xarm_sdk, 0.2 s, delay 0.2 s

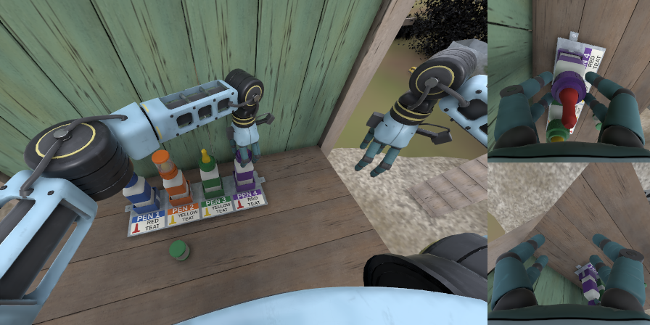R 344 -411 240, 0 1 -100, -73 68 0, 67, tips 19 -42 131, 19 42 131, -19 42 131, -19 -42 131. L 487 -109 174, 0 0 -100, -98 -20 0, 45, tips 19 31 131, 19 -31 131, -19 -31 131, -19 31 131. Base. Camera 126 -21 613, 60 -14 -79, -24 -97 0
right.set_servo_cartesian([344.4, -411.0, 239.6, 179.9, 0.4, -133.2])
right.set_gripper_position(513)
right.move_thumb(18.6, -41.8, 131.0)
right.move_index(18.6, 41.8, 131.1)
right.move_middle(-18.6, 41.8, 131.1)
right.move_ring(-18.6, -41.9, 131.0)
left.set_servo_cartesian([487.2, -109.1, 173.5, 179.9, -0.2, -78.6])
left.set_gripper_position(344)
left.move_thumb(19.2, 30.7, 130.5)
left.move_index(18.6, -30.6, 130.6)
left.move_middle(-18.6, -30.8, 130.8)
left.move_ring(-18.6, 30.7, 130.9)
base.move(0.0, 0.0, 0.0)

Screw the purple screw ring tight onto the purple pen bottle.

right.set_servo_cartesian([344.7, -410.9, 239.6, 179.8, 0.3, -133.2])
right.set_gripper_position(519)
right.move_thumb(18.6, -42.5, 131.1)
right.move_index(18.6, 42.2, 131.1)
right.move_middle(-18.6, 42.2, 131.1)
right.move_ring(-18.6, -42.2, 131.0)
left.set_servo_cartesian([486.9, -108.8, 173.2, 179.8, 0.0, -17.9])
left.set_gripper_position(348)
left.move_thumb(19.2, 31.1, 130.6)
left.move_index(18.6, -31.2, 130.6)
left.move_middle(-18.6, -31.8, 130.8)
left.move_ring(-18.6, 31.2, 130.9)
base.move(-0.2, 0.1, 0.0)
